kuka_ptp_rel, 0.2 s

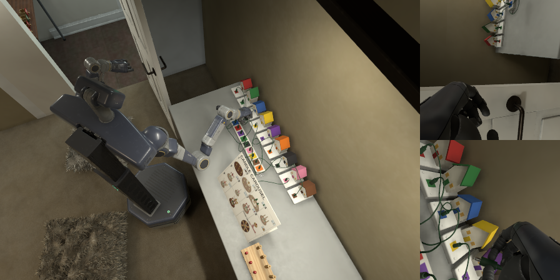R joints 50 40 -43 84 6 -71 -2, 581 -441 192, 4 -39 -92, 99 -14 10, 2, tips 18 34 106, 19 56 108, 7 45 65, -10 42 57, -21 41 52. L joints 72 44 -35 125 66 -100 -60, 421 330 353, 55 32 -77, -50 87 0, 12, tips 17 -28 107, 17 -66 108, 6 -43 75, -10 -40 66, -21 -39 59. Torso joints 616. Base. Camera -221 -742 1607, 36 26 -89, 54 -84 -3

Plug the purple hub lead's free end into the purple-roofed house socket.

R: PTP_REL {A1 1.66, A2 1.34, A3 -3.96, A4 -6.43, A5 -6.32, A6 7.30, A7 -4.45}
R: GRIP(0.0)
R: SET_thumb({thumb_x 0.5, thumb_y 1.8, thumb_z -0.7})
R: SET_index({index_x 1.0, index_y -1.6, index_z -1.0})
R: SET_middle({middle_x -0.5, middle_y 0.0, middle_z -1.2})
